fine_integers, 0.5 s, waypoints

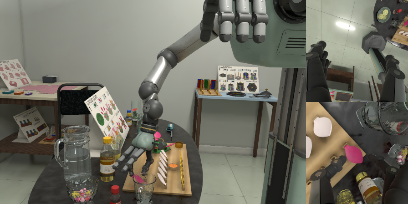R 460 -60 67, 24 26 -93, 70 62 35, 48, tips 0 -34 145, 23 102 129, 0 32 147, -23 102 130. L 376 415 550, 0 0 -100, 0 -100 0, 126, tips 0 76 145, 23 -74 147, 0 -74 147, -23 -74 147. Base. Camera 537 823 530, -14 -97 -22, -99 13 3
45974,-6034,6711,12110,27263,5193,4826,0,-3364,14471,2303,10231,12907,0,3232,14684,-2303,10159,13016,37603,41480,54970,31397,3,-27,12610,0,7574,14486,2303,-7409,14652,0,-7409,14653,-2303,-7409,14653,0,0,0

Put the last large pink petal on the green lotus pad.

45964,-6029,4739,12108,27260,5207,4866,0,-3401,14476,2303,10148,12975,0,3253,14683,-2303,10280,12936,37607,41485,54968,31401,2,-11,12610,0,7574,14486,2303,-7410,14653,0,-7410,14652,-2303,-7410,14652,3,6,2
